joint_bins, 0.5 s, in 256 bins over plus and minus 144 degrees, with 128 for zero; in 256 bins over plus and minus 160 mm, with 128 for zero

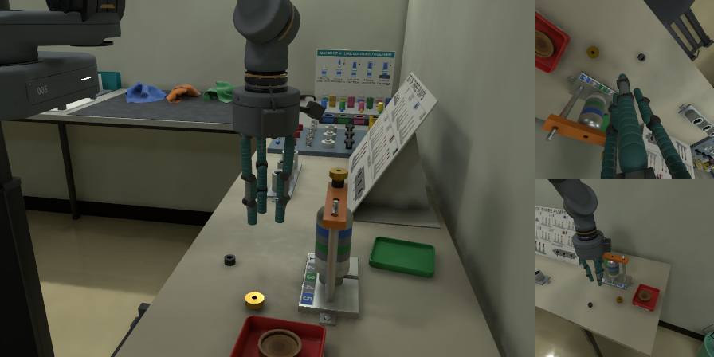R joints -32 52 47 108 -7 29 72, 536 -36 116, 0 1 -100, -99 16 0, 36. Torso joints 863. Base. Camera 658 -694 429, -17 92 -36, 98 18 1

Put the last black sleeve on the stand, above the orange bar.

123 135 136 136 133 109 130 71 128 128 128 128
